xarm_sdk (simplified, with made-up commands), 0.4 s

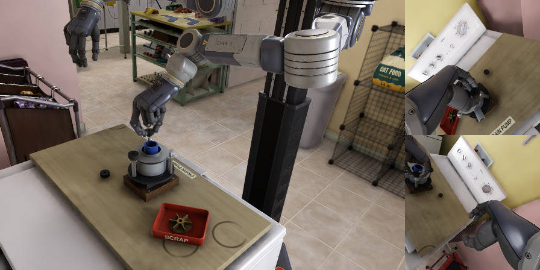R 484 -325 272, 0 0 -100, 88 47 0, 46, tips 15 17 124, 23 77 125, 6 77 125, -10 40 66, -22 39 59. L 476 -44 160, 0 0 -100, -97 24 0, 18, tips 15 -30 124, 24 -63 125, 6 -63 125, -10 -42 56, -22 -42 51. Base. Camera 913 550 567, -64 -59 -49, -71 70 7
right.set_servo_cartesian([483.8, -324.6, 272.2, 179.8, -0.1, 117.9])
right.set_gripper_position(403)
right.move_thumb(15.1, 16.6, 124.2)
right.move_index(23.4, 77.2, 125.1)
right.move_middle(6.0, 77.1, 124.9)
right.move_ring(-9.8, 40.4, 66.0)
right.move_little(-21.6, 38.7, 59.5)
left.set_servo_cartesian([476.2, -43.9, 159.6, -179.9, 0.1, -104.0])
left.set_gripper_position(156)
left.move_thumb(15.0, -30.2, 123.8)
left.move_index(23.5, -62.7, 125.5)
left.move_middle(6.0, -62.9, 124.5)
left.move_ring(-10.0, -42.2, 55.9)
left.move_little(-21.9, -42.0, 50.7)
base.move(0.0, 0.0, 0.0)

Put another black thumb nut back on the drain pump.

right.set_servo_cartesian([484.0, -325.0, 272.5, 179.8, -0.1, 117.9])
right.set_gripper_position(407)
right.move_thumb(15.3, 16.5, 124.2)
right.move_index(23.4, 76.8, 125.5)
right.move_middle(6.0, 77.9, 124.8)
right.move_ring(-9.9, 40.3, 65.5)
right.move_little(-21.4, 38.6, 59.4)
left.set_servo_cartesian([475.5, -44.7, 154.1, -180.0, 0.2, -109.2])
left.set_gripper_position(27)
left.move_thumb(15.9, -39.4, 120.9)
left.move_index(22.6, -57.2, 124.0)
left.move_middle(5.9, -58.7, 123.0)
left.move_ring(-10.4, -41.7, 56.5)
left.move_little(-21.5, -42.1, 50.5)
base.move(0.1, -0.1, 0.0)
